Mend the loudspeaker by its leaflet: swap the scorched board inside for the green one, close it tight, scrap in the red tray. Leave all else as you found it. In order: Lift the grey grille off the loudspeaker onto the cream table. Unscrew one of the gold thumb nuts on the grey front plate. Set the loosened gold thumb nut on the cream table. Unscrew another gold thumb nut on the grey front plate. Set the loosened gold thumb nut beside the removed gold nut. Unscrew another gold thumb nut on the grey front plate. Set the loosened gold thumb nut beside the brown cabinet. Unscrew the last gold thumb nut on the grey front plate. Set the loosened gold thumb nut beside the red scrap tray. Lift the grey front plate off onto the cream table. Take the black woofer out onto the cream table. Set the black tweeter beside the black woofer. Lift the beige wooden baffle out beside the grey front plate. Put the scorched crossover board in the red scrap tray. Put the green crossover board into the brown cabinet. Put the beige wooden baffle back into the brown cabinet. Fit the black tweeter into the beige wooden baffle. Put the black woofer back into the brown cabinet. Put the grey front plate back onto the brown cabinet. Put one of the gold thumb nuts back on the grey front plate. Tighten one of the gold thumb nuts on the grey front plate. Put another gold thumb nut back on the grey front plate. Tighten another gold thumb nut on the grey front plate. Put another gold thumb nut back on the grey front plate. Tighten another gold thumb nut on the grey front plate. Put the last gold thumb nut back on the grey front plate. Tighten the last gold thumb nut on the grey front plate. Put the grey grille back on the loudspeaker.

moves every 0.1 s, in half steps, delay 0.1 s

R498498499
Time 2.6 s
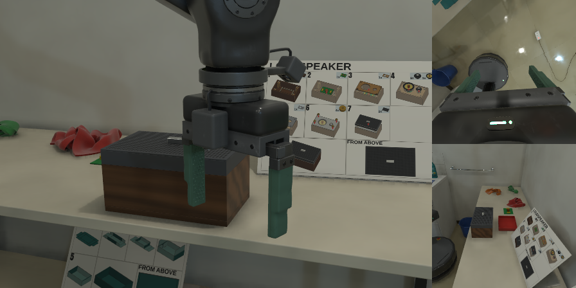C515 R503556373500600500570500428110e428443365

B503498503
B509493510
B519486520
B529480529
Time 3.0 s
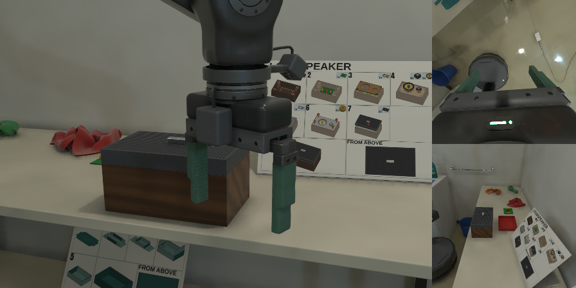C515 R508556378500600500573500431110e432443367

B537474538
R501502503 B544470545
B550467551
B554465555
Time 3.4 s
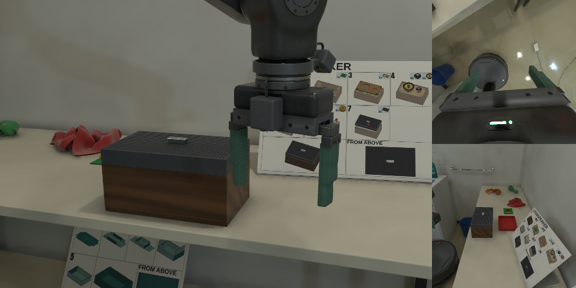C515 R525556400500600500581500442110e450443378

B555463557
B555463557
B553465555
B549467550
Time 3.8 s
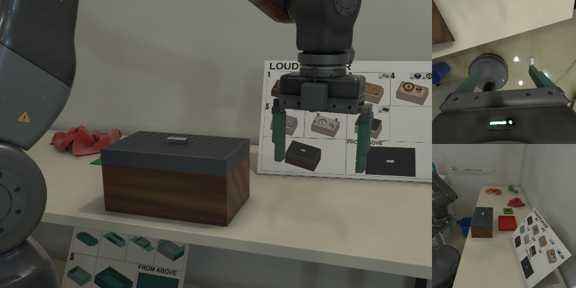C515 R541556430500600500590500456110e471443395

B544471545
B537475538
B528480530
B519486520
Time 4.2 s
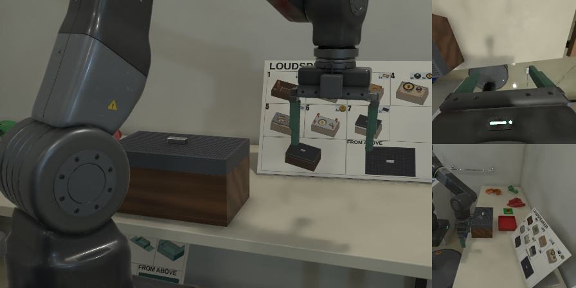C515 R549557449500600500594500466110e483443409

B509494510
hold
hold
hold
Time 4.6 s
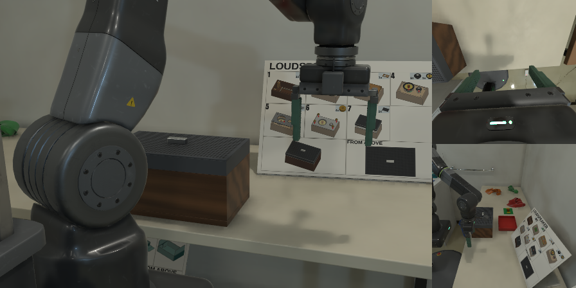C515 R548556451500600500594500467110e485443411

hold
hold
hold
R478494509500500500460
R452490521500500500460
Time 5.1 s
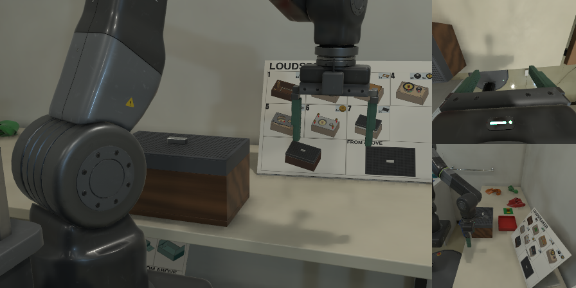C515 R547556452500600500594500467110e484443411

R426484535500500500460
R410482542
R403480546500500500468
R403480546
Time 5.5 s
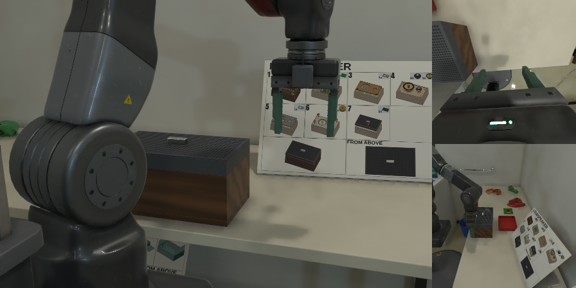C515 R532553459500600500594500467064e474441409

R401480545
R401480545
R400480547
R402480548
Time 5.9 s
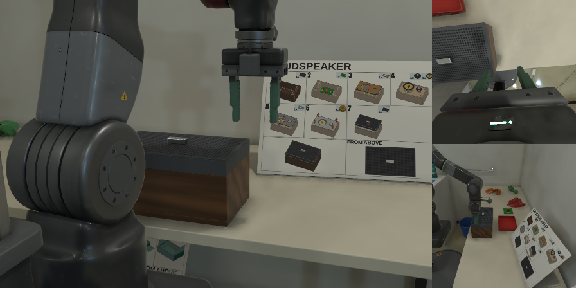C515 R509548470501600499594499467059e466439406

R402482548
R403482546
R405480544
R412480543
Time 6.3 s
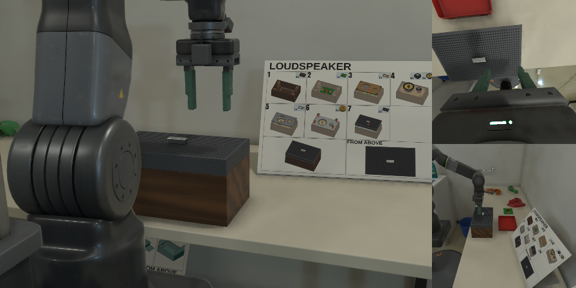C515 R491545479501600499594499467059e461439406

R430486534
R451490523
R475494510
R492498504
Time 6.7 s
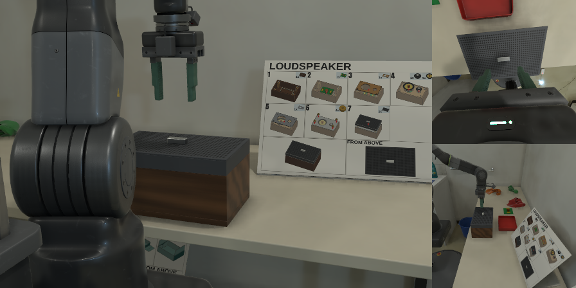C515 R477542486500600499594499467059e459439407

hold
hold
R505522498
R510546497
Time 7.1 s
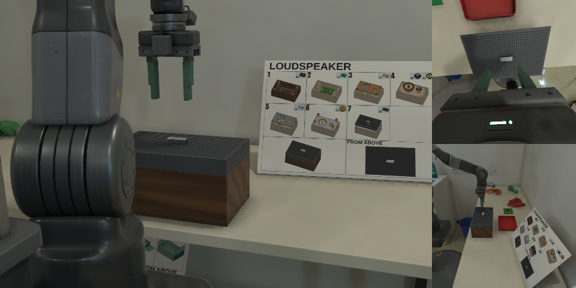C515 R477544486500600500594500467059e459439408

R509556499
R507554498
R505554498
R503552497
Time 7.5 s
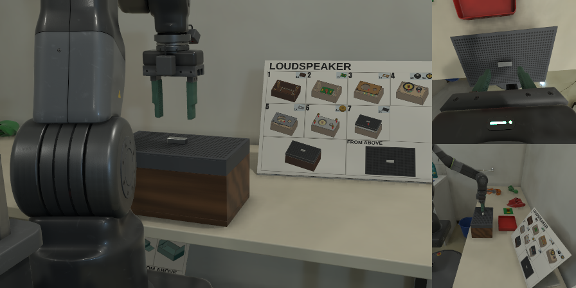C515 R479555486500600499594500467059e460441415

R501540498
R501526498
R499518497
R499516497
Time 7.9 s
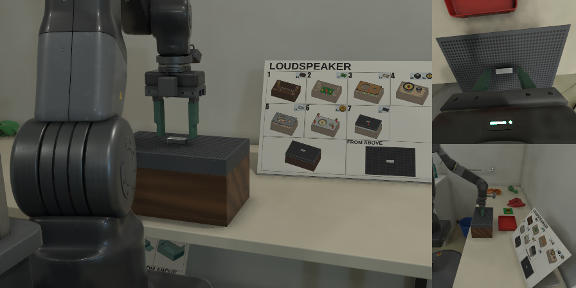C515 R479563486500600500594500467059e460442420

hold
R500502500
hold
R501500498502500501460
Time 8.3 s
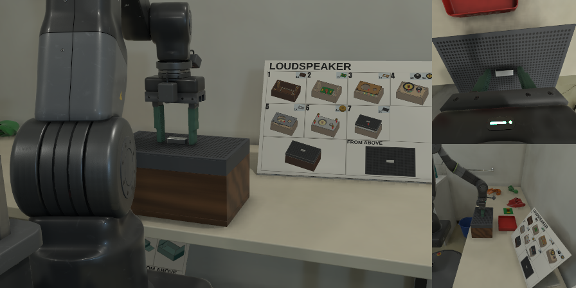C515 R479564486500600500594500467059e460443421

R501500498502500501460
R501498498500500500460
R500498500500500500460
R500498500500500500460
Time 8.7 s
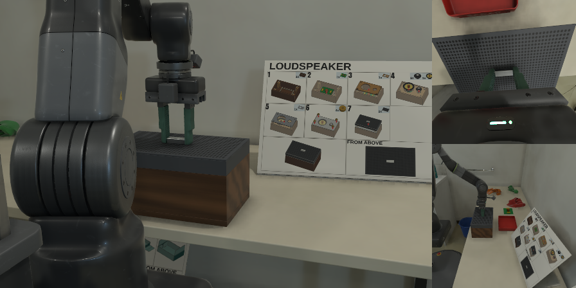C515 R479565486500600500594500467039e460443421

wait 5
R500480500
R500460500
R501432496
R512420491
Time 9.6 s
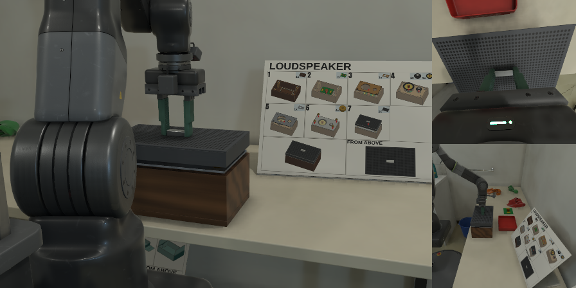C515 R479557486500600500594500467039e460441415

R544438478
R579470463
R599494455
R602500454
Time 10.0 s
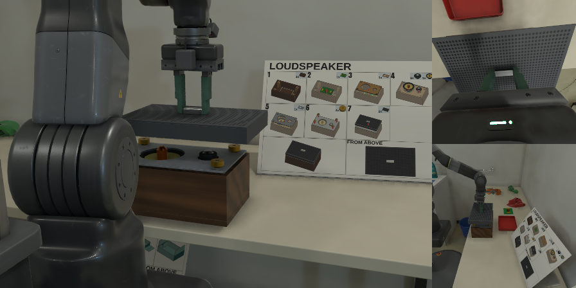C515 R494549479499600500594501467039e463439408

R600502453
R601502451
R602502452
R602502454
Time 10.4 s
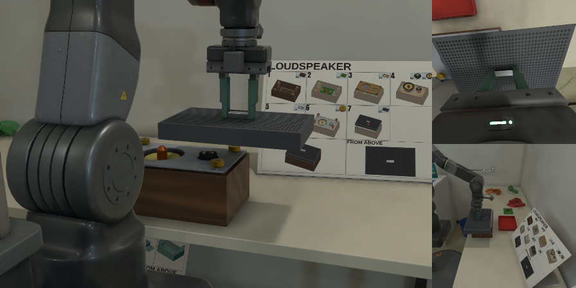C515 R515549469499600500594501467039e469440407

R600504453
R600510453
R591528459
R577550464
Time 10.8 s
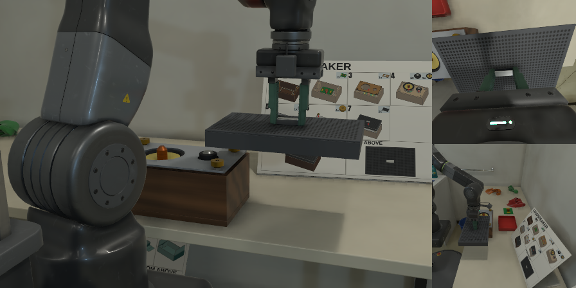C515 R538554459499600500594501467039e478442410

R554576475
R531598486
R518604492
R515598493
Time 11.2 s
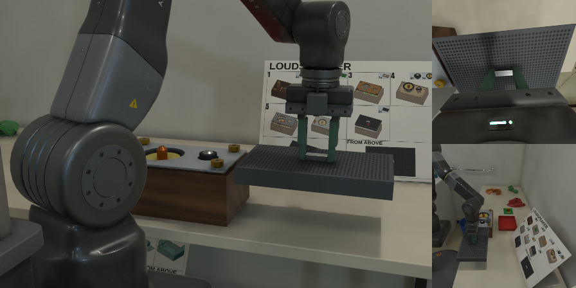C515 R545574456499600500594501467039e490447420

R512576491
R506552494
R501524496
hold
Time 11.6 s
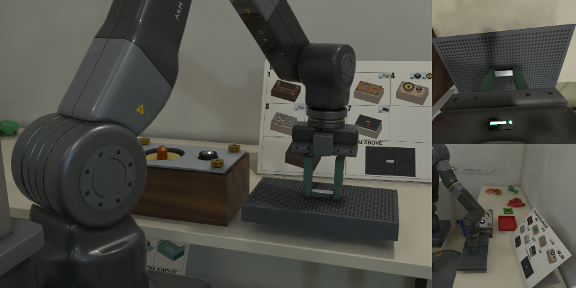C515 R547584455499600500594500467039e497453426

R498498499
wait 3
R496496499
hold
hold
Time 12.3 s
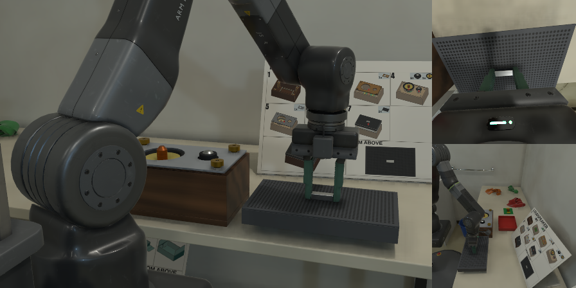C515 R547584455500600500594500467039e497452426

hold
R498512499
R498526499
R499528497
R499520497501500498517
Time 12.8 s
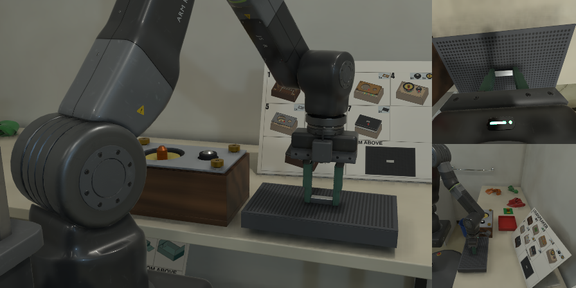C515 R546588455500600500594500467039e499455428

R497510497
R496502499
hold
hold
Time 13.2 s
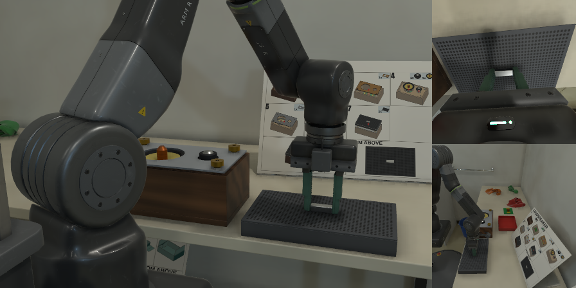C515 R546590455500600500594500467056e500455429

hold
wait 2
R498474499500502500482
R494450500500506500500
R470434506500514500500
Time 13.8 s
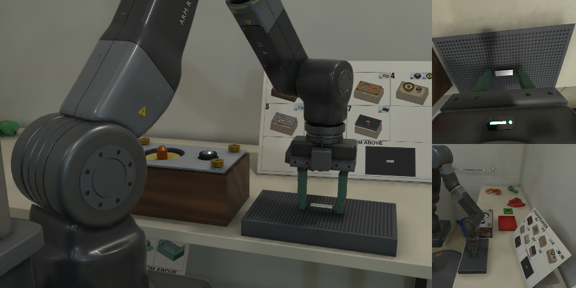C515 R546586455500600500594500466056e497453426

R444430514500524500500
R425434520500528500500
R413440522500530500500
R408444524499530502500
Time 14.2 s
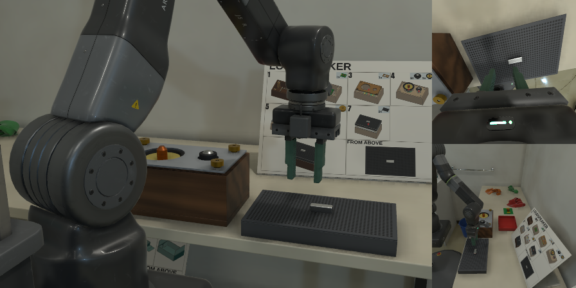C515 R534572458501600500586500450038e482445418

R408448524499530502500
R404462525500530500500
R399476527502530501500
R397488527501528503500
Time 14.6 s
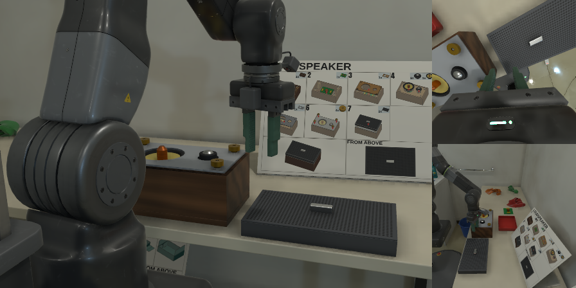C515 R511562465501600500571499430038e470440411

R396494528499528502500
R396498528499530502500
R396498528502530501500
R394498528502530501500
